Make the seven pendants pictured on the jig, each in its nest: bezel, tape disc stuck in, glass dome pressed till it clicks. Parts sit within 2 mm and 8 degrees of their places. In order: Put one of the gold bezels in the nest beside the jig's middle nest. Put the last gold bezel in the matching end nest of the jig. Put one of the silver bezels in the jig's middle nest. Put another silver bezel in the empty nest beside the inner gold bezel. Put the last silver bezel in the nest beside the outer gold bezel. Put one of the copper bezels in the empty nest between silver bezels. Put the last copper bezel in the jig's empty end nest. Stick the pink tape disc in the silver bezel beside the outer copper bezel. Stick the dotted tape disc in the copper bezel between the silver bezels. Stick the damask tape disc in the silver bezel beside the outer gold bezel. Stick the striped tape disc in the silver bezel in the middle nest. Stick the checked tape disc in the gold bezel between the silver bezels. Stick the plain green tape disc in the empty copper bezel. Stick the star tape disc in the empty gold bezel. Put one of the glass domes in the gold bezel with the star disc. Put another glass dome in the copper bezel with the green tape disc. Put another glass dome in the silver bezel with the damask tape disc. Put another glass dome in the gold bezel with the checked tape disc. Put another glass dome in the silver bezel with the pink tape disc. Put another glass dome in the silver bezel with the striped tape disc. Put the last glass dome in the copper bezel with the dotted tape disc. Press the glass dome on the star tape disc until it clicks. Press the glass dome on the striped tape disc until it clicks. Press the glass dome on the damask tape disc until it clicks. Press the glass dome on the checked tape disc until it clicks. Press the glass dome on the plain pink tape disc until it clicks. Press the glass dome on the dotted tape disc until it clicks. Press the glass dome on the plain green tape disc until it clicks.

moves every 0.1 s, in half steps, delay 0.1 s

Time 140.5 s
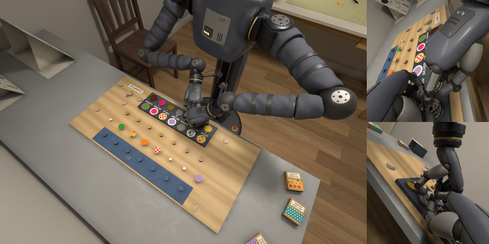C557 R514688385494594466485466407000t533578594i528610621m505541564r490537558l478537555e453668466 L514685368500600500598500482021t516479607i517428608m506457574r491460566l479461559e609609337

R500502500
L499502502t501498499
hold
hold
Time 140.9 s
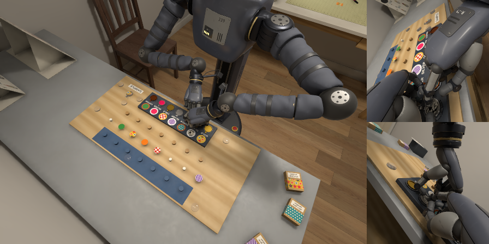C557 R514688384494594466485466407000t533578594i528610621m505541564r490537558l478537555e453668466 L514685368500600500598500482021t516478606i517428608m506457574r491460566l479461559e609610337

Lt501498499
R499506502i501500501
R500510503 Lt501497499
R498514503
R496516502i501500500 L497498500
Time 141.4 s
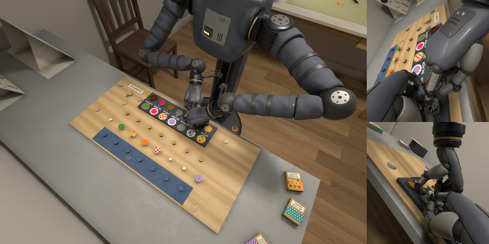C557 R514689385494594465485465408000t533578594i529612621m505541564r490537558l478537555e453668468 L515685368500600500598500482021t516478606i517428608m506457574r491460566l479461559e609610337

hold
R496512499 L500496500t502497499
Ri500496501
Ri500495502 L500498500
